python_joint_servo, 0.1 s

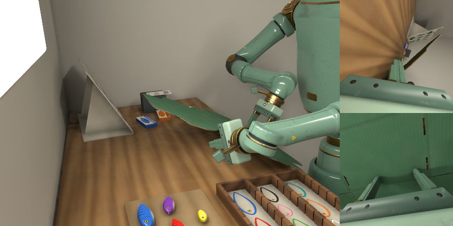R joints 60 18 -104 118 54 -120 146, 366 -30 2, 58 -1 -81, -1 -100 1, 90. L joints 48 26 -23 49 131 -89 27, 608 204 81, 25 -90 -35, 9 -34 94, 0. Torso joints 338. Base. Camera 945 1111 466, -22 -93 -28, -97 25 -7
right.servo_j([1.048, 0.307, -1.817, 2.058, 0.942, -2.094, 2.551])
right.gripper.move(0.090)
left.servo_j([0.843, 0.457, -0.407, 0.861, 2.279, -1.560, 0.475])
left.gripper.move(0.000)
torso.move(0.338)
base.move(0.000, 0.000, 0.000)

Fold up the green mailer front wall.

right.servo_j([1.049, 0.307, -1.817, 2.056, 0.940, -2.091, 2.550])
left.servo_j([0.837, 0.372, -0.380, 0.793, 2.299, -1.542, 0.393])
